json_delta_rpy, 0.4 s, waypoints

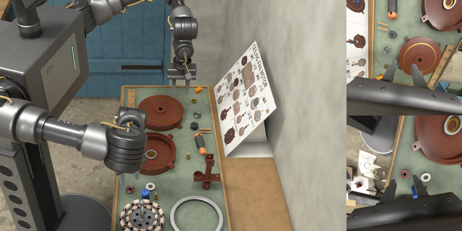R 370 -62 78, 0 0 -100, 65 76 0, 44. L 427 357 162, -1 -1 -100, -94 -33 1, 39. Base. Camera 762 -950 1294, -19 70 -69, 95 30 4

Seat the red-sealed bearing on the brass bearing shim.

{"right": {"position": {"x": -0.1, "y": 0.0, "z": -2.7}, "rotation": {"roll": 0.1, "pitch": -0.2, "yaw": -0.2}}, "left": {"position": {"x": 4.2, "y": 24.5, "z": 6.2}, "rotation": {"roll": 0.3, "pitch": -0.1, "yaw": 0.0}}}
